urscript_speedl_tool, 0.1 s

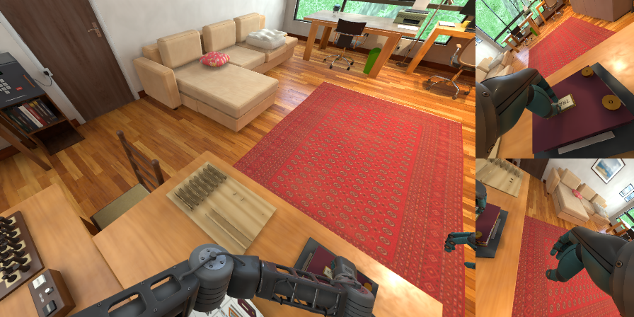R 664 592 137, 1 100 0, -40 1 92, 33, tips 15 23 124, 24 71 125, 6 71 125, -10 40 66. L 345 741 106, -1 100 1, -56 0 -83, 0, tips 15 -37 124, 16 -59 125, 6 -44 67, -10 -41 59. Base. Camera 818, 0 75 66, 100 0 0

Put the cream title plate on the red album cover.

speedl(in_tool([0.000, 0.000, 0.000, 0.00, 0.00, 0.00]), a=5) # right
rq_move(169) # right
set_thumb([0.000, 0.000, 0.000]) # right
set_index([0.000, 0.000, 0.000]) # right
set_middle([0.000, 0.000, 0.000]) # right
set_ring([0.000, 0.000, 0.000]) # right
speedl(in_tool([0.000, 0.000, 0.000, 0.00, 0.00, 0.00]), a=5) # left
rq_move(237) # left
set_thumb([-0.001, 0.038, 0.003]) # left
set_index([-0.001, -0.029, 0.004]) # left
set_middle([0.000, 0.000, 0.000]) # left
set_ring([0.000, 0.005, 0.015]) # left
set_base([0.000, 0.000, 0.00])
